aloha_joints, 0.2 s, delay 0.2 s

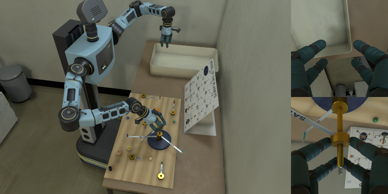R joints 72 71 -81 118 59 -48 -56, 548 -228 153, 62 26 -74, -38 92 0, 25, tips 18 -19 130, 19 22 131, -19 5 125, -19 -5 125. L joints 144 82 -126 114 104 -103 122, 386 371 272, 0 0 -100, 0 -100 0, 43, tips 19 30 131, 19 -29 131, -19 -29 131, -19 29 131. Torso joints 668. Base. Camera 739 -1008 1175, -24 66 -71, 94 34 0
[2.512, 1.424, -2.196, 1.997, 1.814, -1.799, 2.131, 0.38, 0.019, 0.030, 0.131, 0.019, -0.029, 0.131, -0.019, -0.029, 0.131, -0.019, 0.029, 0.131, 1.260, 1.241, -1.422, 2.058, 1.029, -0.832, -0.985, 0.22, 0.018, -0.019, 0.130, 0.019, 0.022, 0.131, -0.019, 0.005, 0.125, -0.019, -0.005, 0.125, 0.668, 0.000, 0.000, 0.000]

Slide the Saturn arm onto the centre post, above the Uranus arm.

[2.512, 1.424, -2.197, 1.997, 1.814, -1.799, 2.131, 0.38, 0.019, 0.030, 0.131, 0.019, -0.029, 0.132, -0.019, -0.029, 0.132, -0.019, 0.029, 0.132, 1.149, 1.206, -1.466, 2.000, 0.879, -0.722, -0.921, 0.09, 0.018, 0.005, 0.118, 0.020, -0.018, 0.107, -0.019, -0.015, 0.111, -0.019, 0.016, 0.112, 0.668, 0.000, 0.000, 0.000]
